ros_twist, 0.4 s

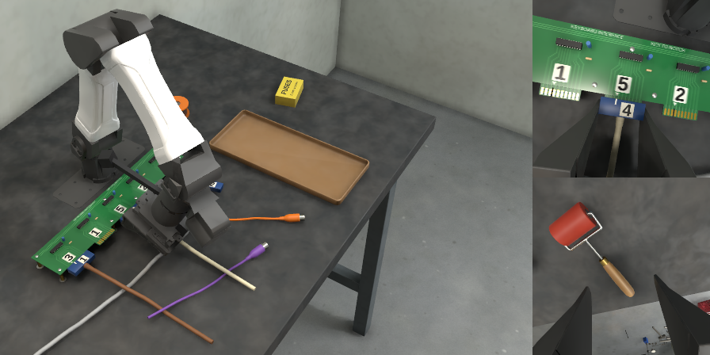R 397 -293 920, 4 4 -100, 3 100 4, 75. L 210 230 828, -48 0 -88, 1 100 0, 47. Camera 870 -367 1775, -38 60 -71, 84 54 0

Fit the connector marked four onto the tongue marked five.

right_twist: {linear: {x: 0.000, y: 0.000, z: 0.000}, angular: {x: 0.00, y: 0.00, z: 0.00}}
right_gripper: {position: 0.075}
left_twist: {linear: {x: 0.000, y: 0.000, z: 0.000}, angular: {x: 0.00, y: 0.00, z: 0.00}}
left_gripper: {position: 0.063}
